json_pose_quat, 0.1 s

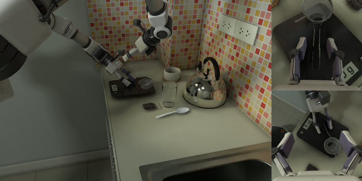R 639 -176 200, 15 70 -70, 98 -20 0, 96. L 683 -119 40, 11 -79 -60, -99 -13 0, 45. Camera -71 -660 537, 71 48 -51, 55 -84 -2
{"right": {"position": [0.639, -0.176, 0.200], "rotation": [0.245, -0.714, -0.581, -0.303], "gripper": 0.096}, "left": {"position": [0.683, -0.119, 0.040], "rotation": [0.293, 0.673, -0.590, 0.337], "gripper": 0.045}}

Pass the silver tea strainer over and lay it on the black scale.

{"right": {"position": [0.638, -0.175, 0.200]}, "left": {"position": [0.682, -0.108, 0.055], "rotation": [0.292, 0.673, -0.590, 0.338]}}
